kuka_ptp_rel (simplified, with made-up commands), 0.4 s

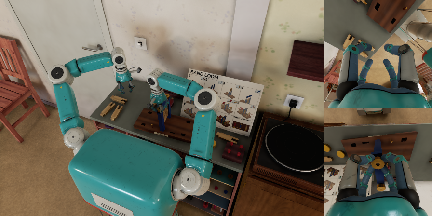R joints 122 24 -86 80 120 -85 36, 421 41 204, 0 0 -100, 75 67 0, 25, tips 0 -19 123, 19 0 123, 0 19 123, -19 0 123. L joints 120 70 -91 99 -60 93 -46, 452 254 258, 0 0 -100, -14 -99 0, 42, tips 0 27 123, 27 0 123, 0 -28 123, -28 0 123. Torso joints 324. Base. Camera -346 -400 1125, 61 34 -72, 41 -91 -8

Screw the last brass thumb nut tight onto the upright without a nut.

R: PTP_REL {A1 4.34, A2 0.56, A3 -6.35, A4 0.78, A5 5.60, A6 4.75, A7 43.57}
R: GRIP(10.3)
R: SET_thumb({thumb_x 0.0, thumb_y -2.7, thumb_z 1.0})
R: SET_index({index_x 4.7, index_y 0.0, index_z 2.1})
R: SET_middle({middle_x 0.0, middle_y 5.1, middle_z 2.8})
R: SET_ring({ring_x -5.0, ring_y 0.0, ring_z 2.3})
L: PTP_REL {A1 0.06, A2 -0.10, A3 0.01, A4 -0.14, A5 0.03, A6 0.08, A7 -0.01}
L: GRIP(41.9)
